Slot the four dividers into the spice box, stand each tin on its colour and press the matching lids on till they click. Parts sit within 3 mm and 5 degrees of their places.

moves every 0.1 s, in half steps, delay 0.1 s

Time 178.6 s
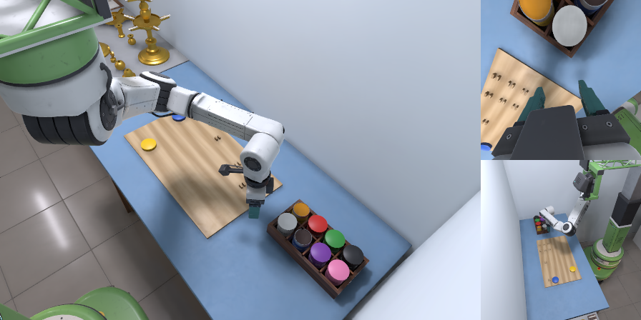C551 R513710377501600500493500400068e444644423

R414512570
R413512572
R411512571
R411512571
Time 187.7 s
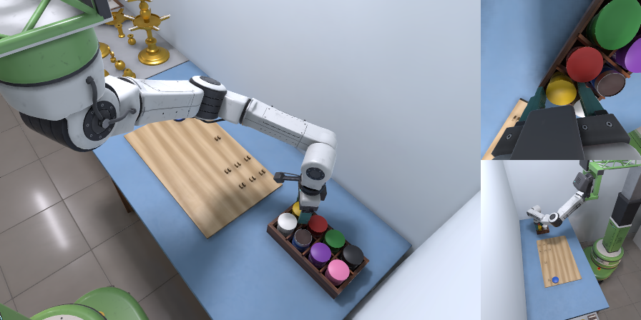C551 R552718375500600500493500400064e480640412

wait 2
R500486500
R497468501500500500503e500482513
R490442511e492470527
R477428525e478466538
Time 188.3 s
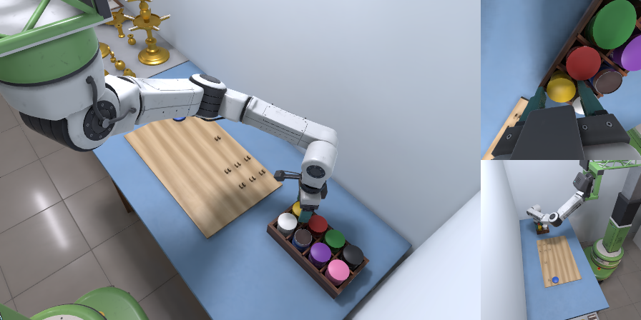C551 R552716375500600500493500400065e480638413

R455440548e449474547
R435466567e424484548
R425492580e411492544
R424504581e407494538
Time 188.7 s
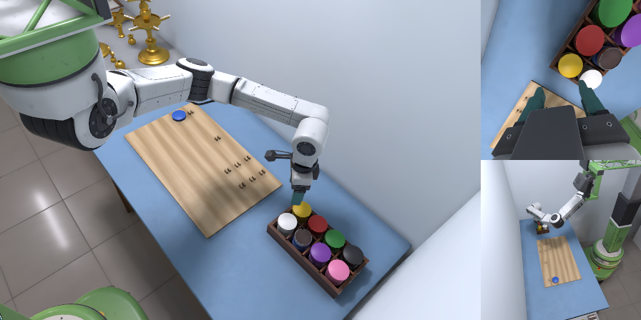C551 R543703385500600500493500400068e470632423

R424510581e406494531
R422510581e406490526
R421510582
R423510583
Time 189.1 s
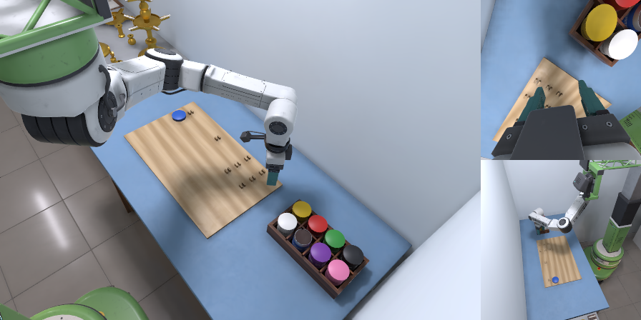C551 R529704400500600500493500400068e450631430

R424508581
R424508581
R422510581e421482503
R421510582e425480500
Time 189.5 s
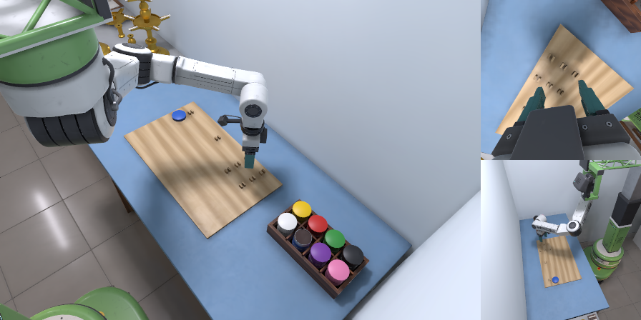C551 R511706420500600500493500400068e430629432

R423510583e429484495
R424510581e435488492
R424508581e440486492
R423508583
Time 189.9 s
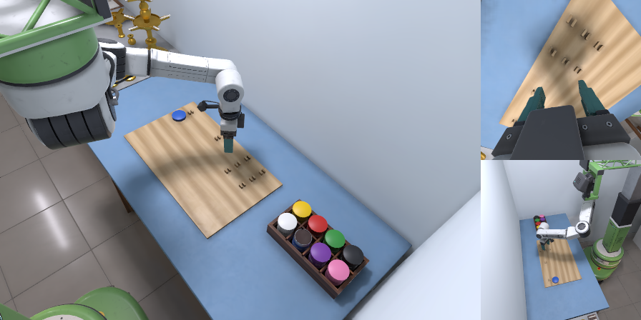C551 R494709437500600500493500400068e415626431

R423508583
R424510581
R422510581
R422510581e473492492
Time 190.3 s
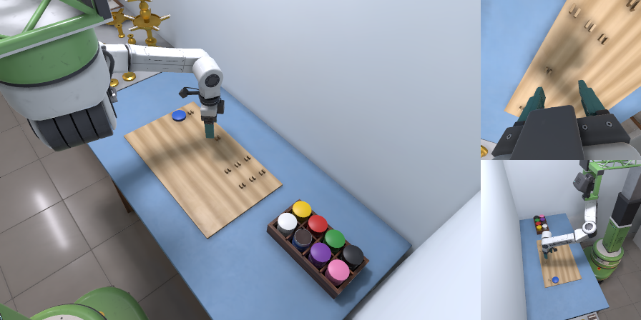C551 R478710455500600500493500400068e404624428

R424508581e480492495
R424510581e488498497
R424514581e496504498
R425518580
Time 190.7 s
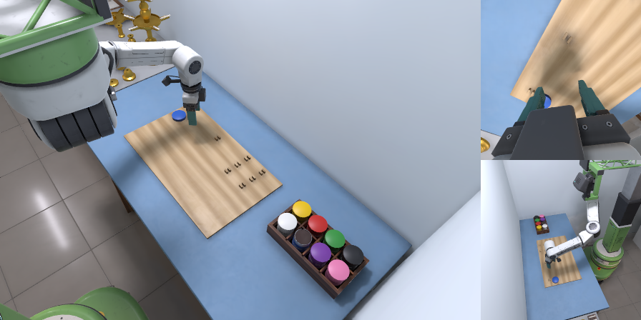C551 R463712470500600500493500400068e400623426

R432530574
R442540561
R466538539
R483532518
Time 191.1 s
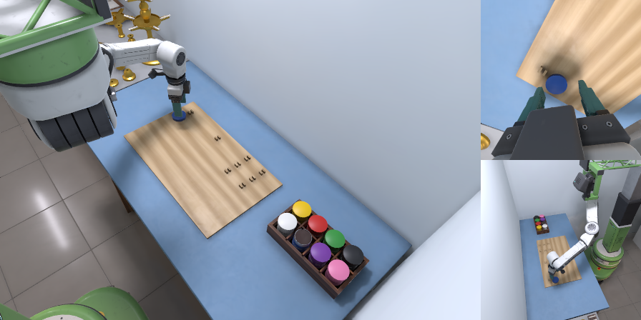C551 R447719488500600500493500400068e403627426

R497518507
hold
R501500498
hold
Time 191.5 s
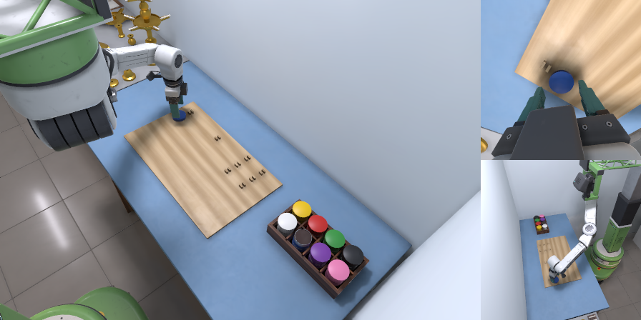C551 R444723491500600500493500400068e406629426

R501502498
R500512500
R500526500
R501532498
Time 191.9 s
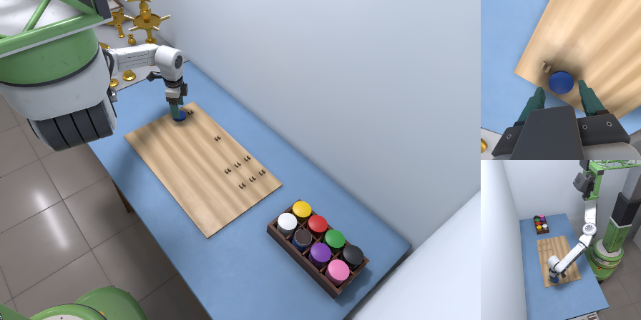C551 R444724490500600500493500400068e406630426

R501530498500500500477
R500522500
R500512500
hold
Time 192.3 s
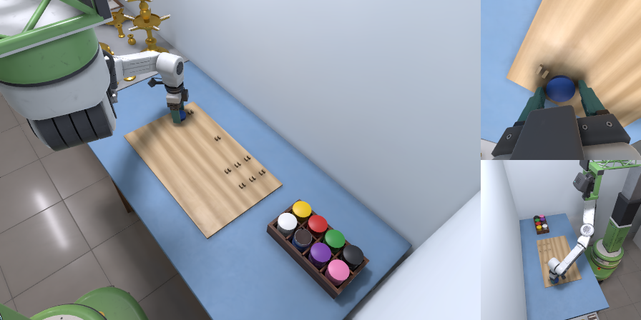C551 R444731490500600500493500400068e410634426

hold
hold
hold
hold
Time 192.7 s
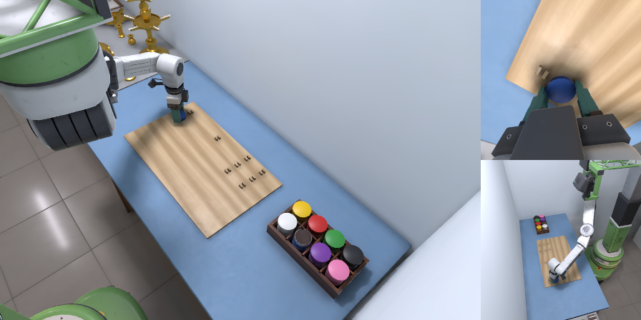C551 R444731490500600500493500400055e410634425

hold
R501486498
R505470494e480478506
R517452477
R531444457
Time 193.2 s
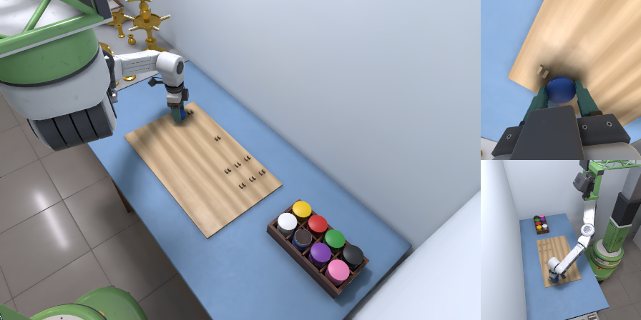C551 R445728490500600500493500400055e408632426

R548450436
R559462422
R565476413e485486499
R566486412e496490503
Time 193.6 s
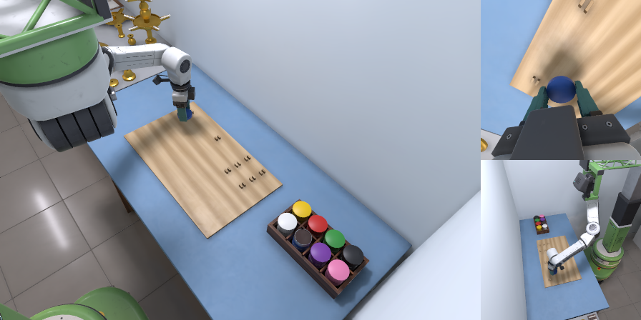C551 R454718478500600501493501400055e399626425

R569492411e505500503
R569494411e514506504
R568494413e519506507
R568494413e527508508
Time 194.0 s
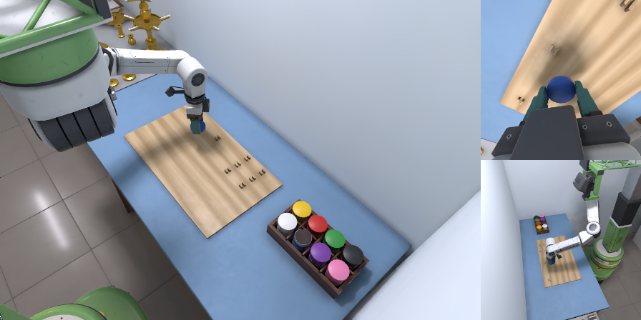C551 R469716459500600500493500400055e400626425

R568494413e533510509
R568492413
R566492412
R568494413
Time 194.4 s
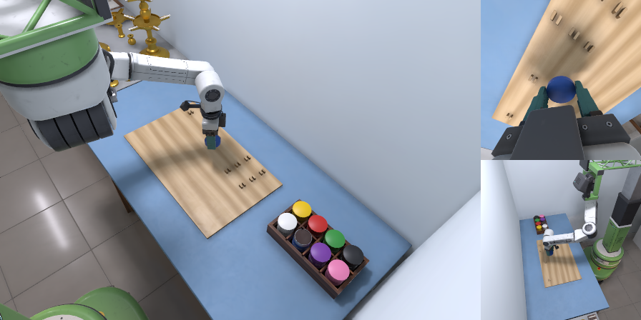C551 R481715443500600500493500400055e406628427

R568494413
R568494413e564518506
R568494413e571518505
R568492413e574520502
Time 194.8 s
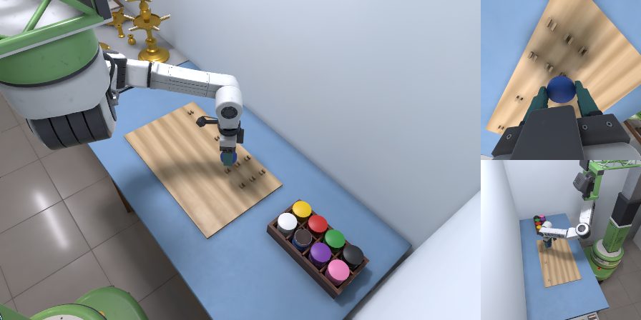C551 R498713421500600500493500400055e418632429

R566494412e577522496
R566494412
R568494413
R568492413
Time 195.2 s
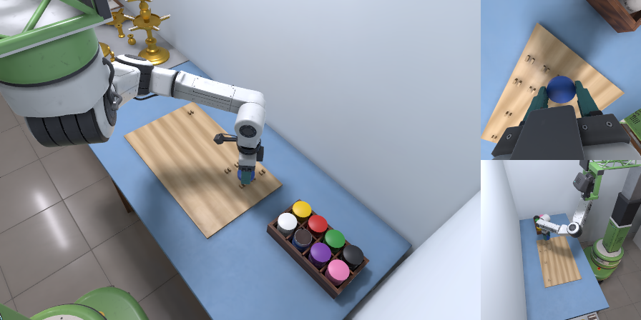C551 R510712405500600500493500400055e435636428

R568492413
R568494413e592516473
R566494412e594510469
R568492413
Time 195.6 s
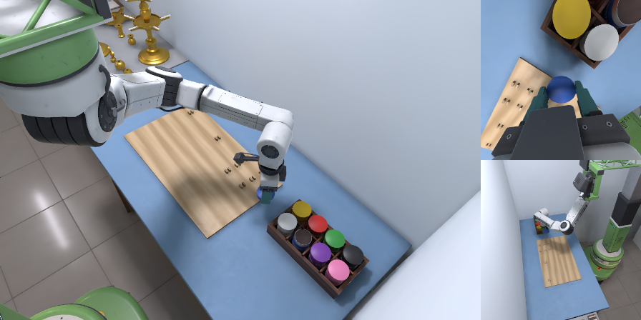C551 R526711384500600500493500400055e454641423

R568494413
R565494413
R563494419
R557494425e575496454
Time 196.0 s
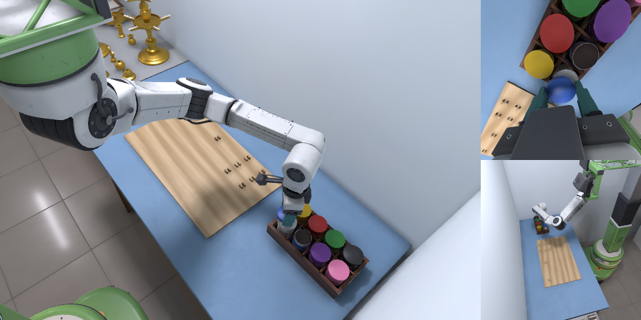C551 R541710366499600500493500400055e474643414

R542496444
R527496466
R512498484
hold
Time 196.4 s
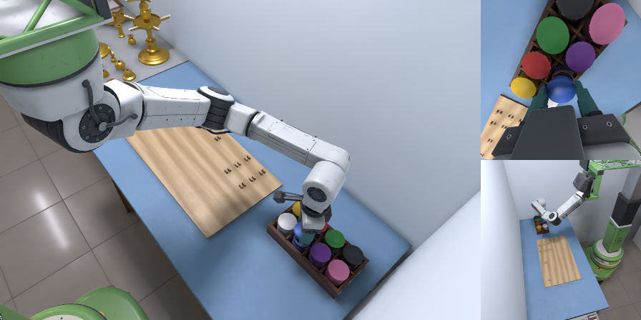C551 R550709354500600500493500400055e486643406

hold
hold
R499512502
R499526502
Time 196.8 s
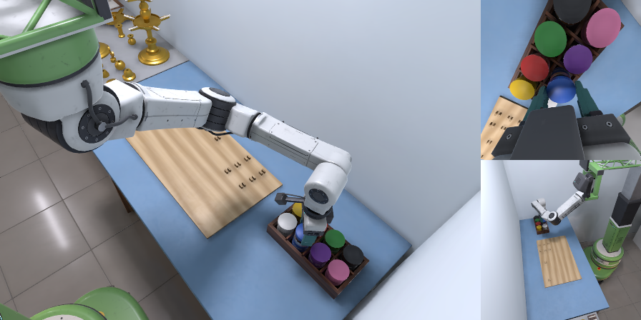C551 R550709353500600500493500400055e486643405

R497530501
R500524500
R500520500
R500520500
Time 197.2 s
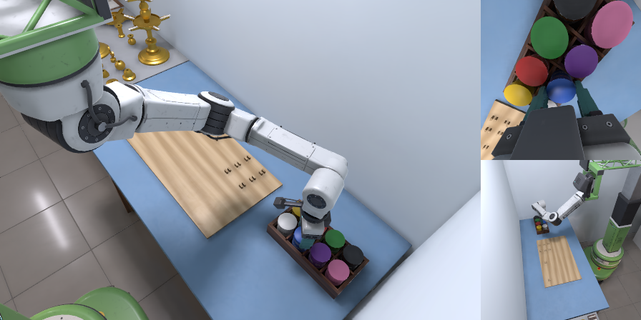C551 R550715353500600500493500400055e485645404

R500526500
R500532500
R500536500
hold
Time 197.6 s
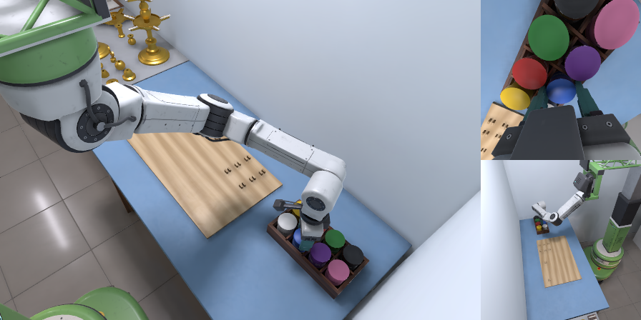C551 R550717353500600500494500400055e485646403

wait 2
R497518501
R500512500
R500506500
R500500500500500500510
R500498500
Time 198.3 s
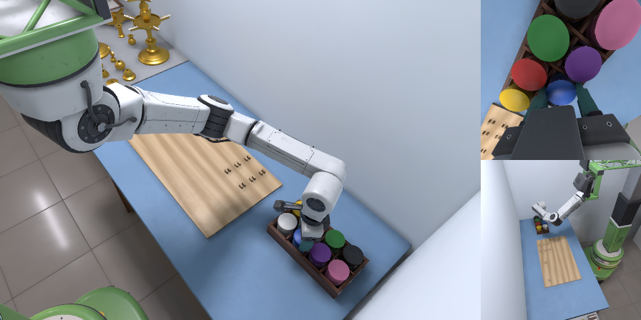C551 R550718353500600500493500400055e485647403

hold
hold
hold
hold
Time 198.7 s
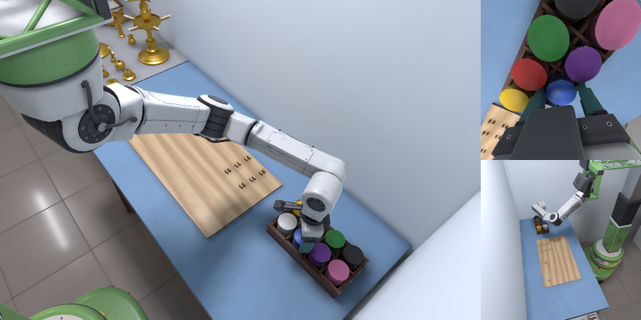C551 R550718353500600500493500400065e485647403

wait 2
R500488500
R500474500500500500529e506484510
R500450500
R503430499
